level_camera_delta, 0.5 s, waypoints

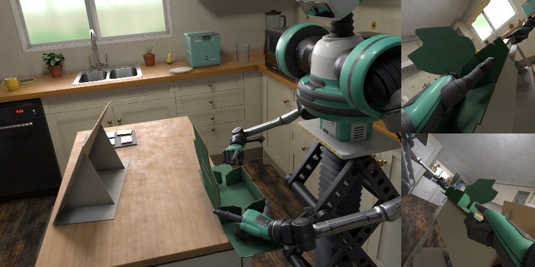R 89 697 1225, -14 72 -68, -27 -69 -67, 0, tips 38 83 86, 27 144 97, 5 40 64, -10 38 59, -21 38 54. L 73 677 825, -40 82 40, 65 57 -50, 0, tips 113 -57 56, 21 -43 63, 5 -46 60, -21 -145 98, -24 -37 54. Base. Camera 1516, -3 39 92, 100 8 0

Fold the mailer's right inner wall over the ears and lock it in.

R517529481478521508500t500500500i500502497m500500500r500499501l501500500 L502510501500499500500t497497502i500501501m500502501r505500501l500499501 B500500500
